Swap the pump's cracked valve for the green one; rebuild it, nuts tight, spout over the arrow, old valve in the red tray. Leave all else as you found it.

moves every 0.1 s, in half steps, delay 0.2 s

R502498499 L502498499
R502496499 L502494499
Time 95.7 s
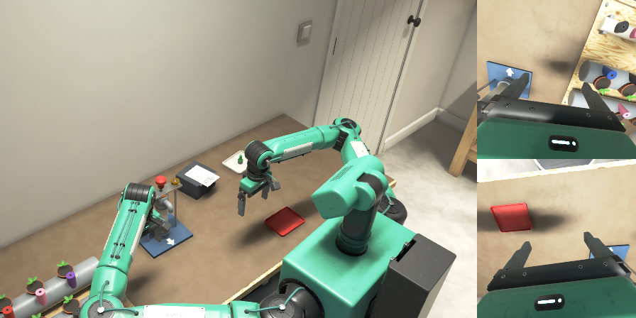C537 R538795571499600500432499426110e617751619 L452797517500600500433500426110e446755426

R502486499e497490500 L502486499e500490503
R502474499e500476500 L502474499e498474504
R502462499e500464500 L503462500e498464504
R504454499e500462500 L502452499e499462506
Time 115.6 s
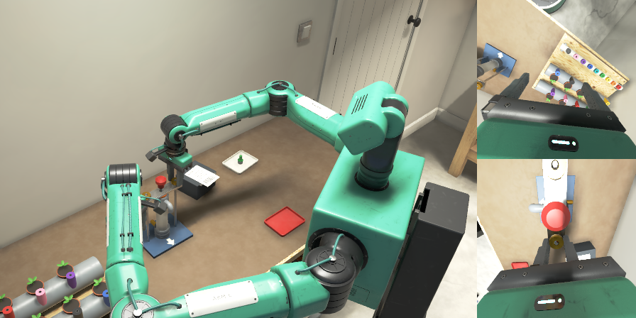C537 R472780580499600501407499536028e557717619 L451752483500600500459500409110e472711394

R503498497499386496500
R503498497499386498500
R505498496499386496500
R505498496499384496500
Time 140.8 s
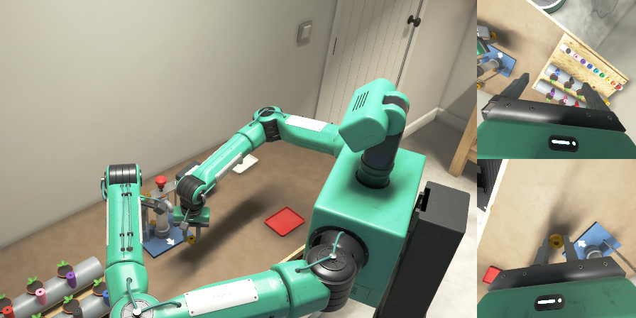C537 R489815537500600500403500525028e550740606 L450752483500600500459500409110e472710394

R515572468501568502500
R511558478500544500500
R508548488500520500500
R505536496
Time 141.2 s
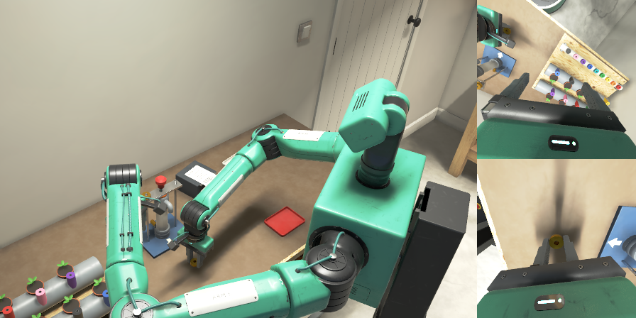C537 R492828531501600500421501561028e550752600 L450752483500600500459500409110e472710394

R504528500
R503514501
hold
hold
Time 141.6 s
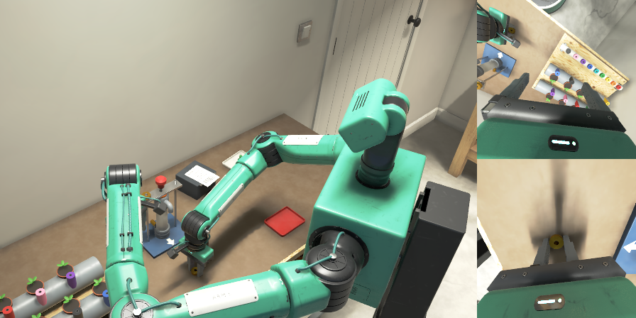C537 R492835530501600500422500563028e551756599 L450752483500600500459500409110e472710394

hold
hold
hold
R503500501
hold
hold
R503500501500502500514
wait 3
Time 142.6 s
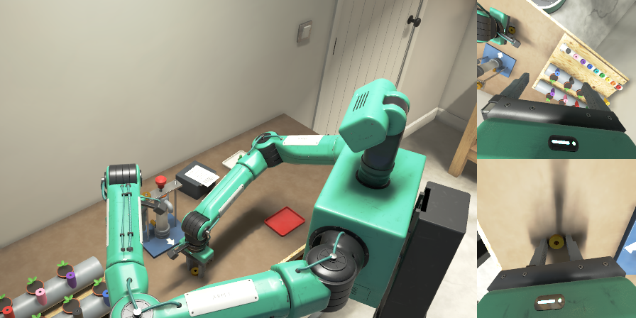C537 R492835530501600500423500563042e551756599 L450752483500600500459501409110e472710394

R503484501
R501462502
R492438507500518500500
R480420515500552500500
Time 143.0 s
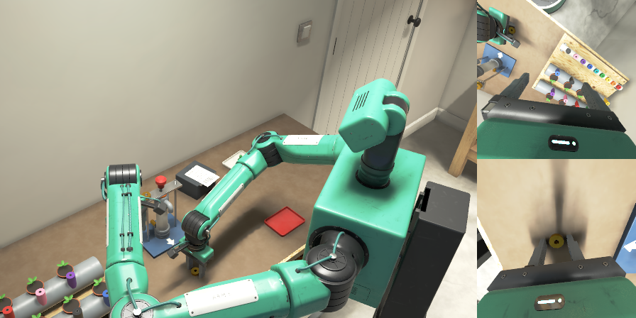C537 R492830531500600500423500564042e551754599 L450752483500600500459501409110e472710394

R470412523501582502500e492470512
R464412528501600502500
R460414529502606499500
R461416531502606499500
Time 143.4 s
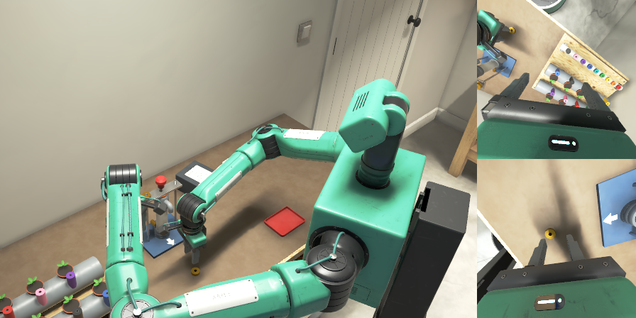C537 R485812536500600500474500597042e550748602 L450752483500600500459501409110e472710394

R460416529503606501500
R459418532501608502500
R455420533501608502500
R454424536501606502500
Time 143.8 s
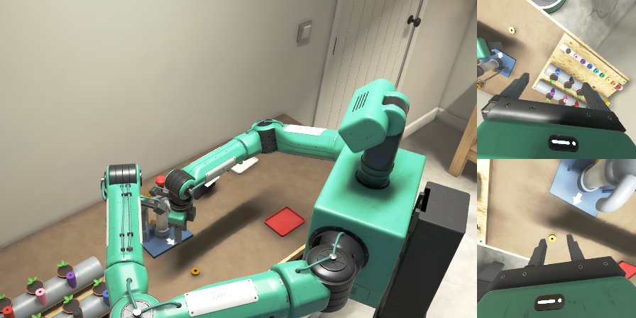C537 R476794542500600500550500587042e548744602 L450752483500600500459501409110e472710394

R450426537503608501500
R447428541502608499500
R447432541500606500500
R446434541501606502500
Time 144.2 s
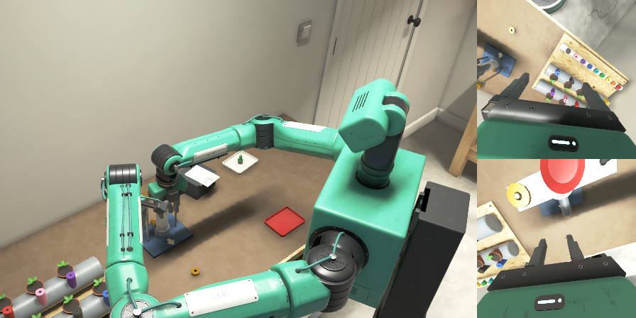C537 R465779550501600500597499526042e543738600 L450752483500600500459500409110e472710394

R446440541503602501500
R449446540503592501500
R459460532503574501500
R473470524501550502500
